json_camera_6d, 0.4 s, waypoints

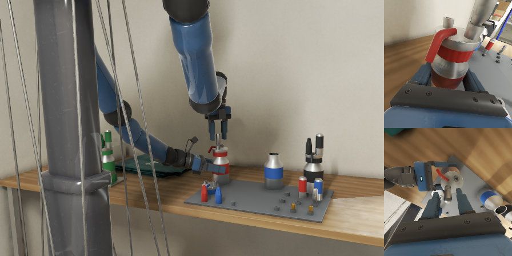R 105 36 1580, 3 99 16, 94 -8 32, 40. L 118 161 1619, 97 21 14, 11 16 -98, 71. Base. Camera 1338, -3 -99 -16
{"right": {"position": [0.105, 0.036, 1.580], "rotation": [-0.333, -0.145, 0.932, 0.943, -0.078, 0.325], "gripper": 0.040}, "left": {"position": [0.118, 0.161, 1.619], "rotation": [0.228, -0.965, -0.128, 0.112, 0.156, -0.981], "gripper": 0.071}, "base": [0.000, 0.000, 0.000]}

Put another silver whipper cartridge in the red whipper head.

{"right": {"position": [0.105, 0.028, 1.577], "rotation": [-0.333, -0.144, 0.932, 0.942, -0.078, 0.325], "gripper": 0.040}, "left": {"position": [0.118, 0.161, 1.618], "rotation": [0.230, -0.965, -0.129, 0.111, 0.157, -0.981], "gripper": 0.060}, "base": [0.000, 0.000, 0.000]}
